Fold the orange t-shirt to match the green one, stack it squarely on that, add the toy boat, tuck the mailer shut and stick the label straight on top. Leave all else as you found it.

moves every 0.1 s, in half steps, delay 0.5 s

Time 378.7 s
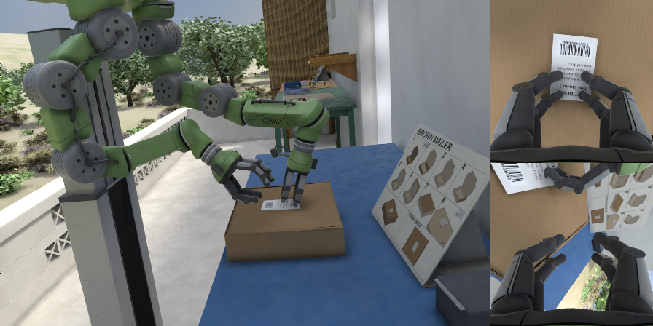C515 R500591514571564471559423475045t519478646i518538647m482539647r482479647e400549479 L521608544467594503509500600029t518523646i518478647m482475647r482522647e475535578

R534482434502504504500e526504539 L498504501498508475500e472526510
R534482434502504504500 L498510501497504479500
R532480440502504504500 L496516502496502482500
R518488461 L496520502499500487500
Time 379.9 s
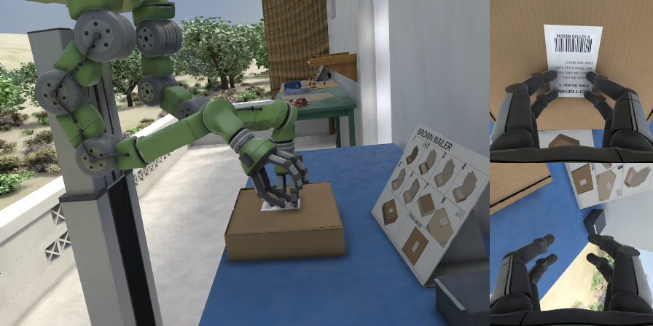C515 R518580478561571464561429464050t519467647i518533647m482533647r482467647e404551502 L521610544500600500515500599043t518529646i518470647m482470647r482530647e456544586

L498502501
L498494501
L495486502m500500501
L486480502
L469484505
L455492507
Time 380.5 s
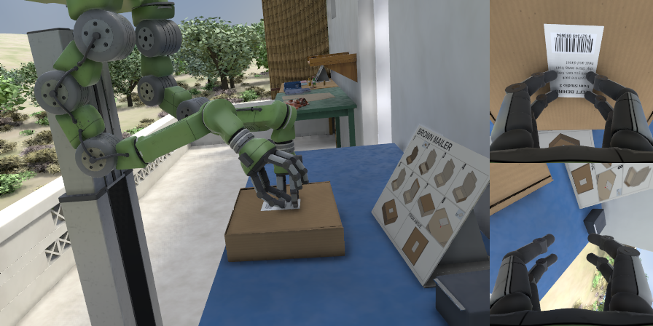C515 R518580479561571464561429464050t519467647i518533647m482533647r482467647e404551502 L521611544501600500515500599043t518529646i518471646m482470646r482531646e456545586

L447500508m500500499
L449508509
L463514505
L479516503
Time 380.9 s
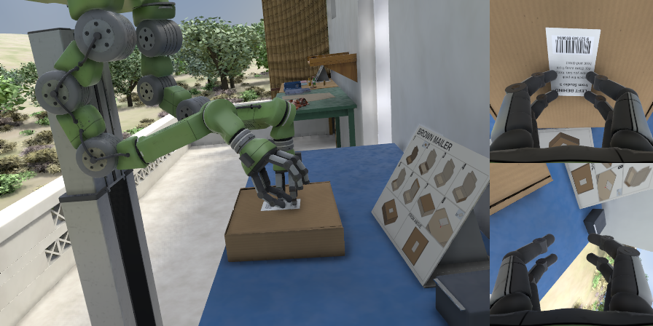C515 R518580478561571464561429464050t519467647i518533647m482533647r482467647e404552502 L520608544500600500515500599043t518529646i518470646m482470647r482530646e454544586

L492516501
L496518502
L500516500
L500514500
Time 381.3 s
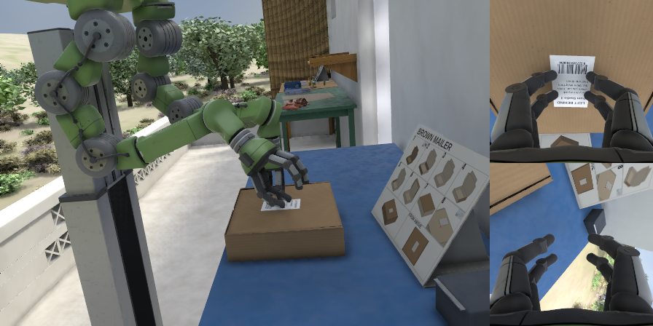C515 R518580479561571464561429464050t519467647i518533647m482533647r482467647e404552502 L509607546501600500515500599043t518529646i518470647m482470646r482530646e446544591

L498510501
L498512501
Lm500500501
Lm500499501
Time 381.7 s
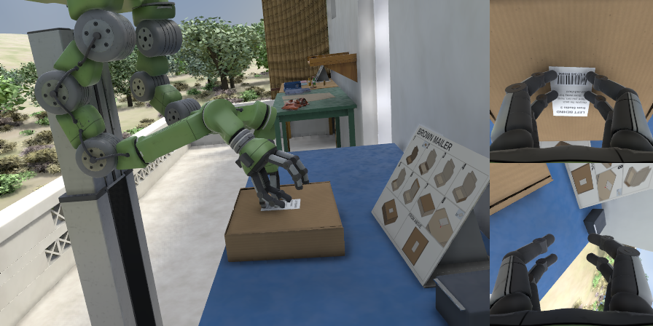C515 R518580479561571464561429464050t519467647i518533647m482533647r482467647e404552502 L507610546500600500515500599043t518529646i518470647m482470646r482530646e444545592

hold
Lr500499501
Li500499501
hold
hold
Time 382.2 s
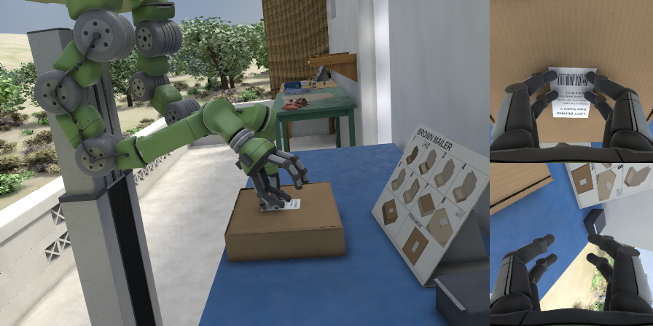C515 R518580479561571464561429464050t519467647i518533647m482533647r482467647e404551502 L507611546501600500515500599043t518529646i518471646m482471646r482530646e445546592

L498502501
L499492503m500498501
L501484502i500499500m500499501
L503480501m500501500
R498502501 L502486499i500500499m500501499
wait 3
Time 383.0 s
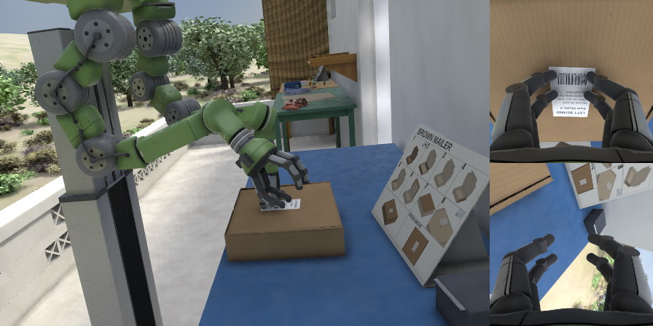C515 R518580479561571464561429464050t519467647i518533647m482533647r482467647e404552502 L507609547500600500515500599044t518529646i518470647m482469647r482530647e444545592

L502500499t500495500i500505500m500505500r500494499
L504498500t500489500i500511500m500511500r500488499
L506498499t500488500i500511500m500511500
L506500499t500495500i500506500m500505500r500495500
L506502499t500497500i500504500m500505500r500496500
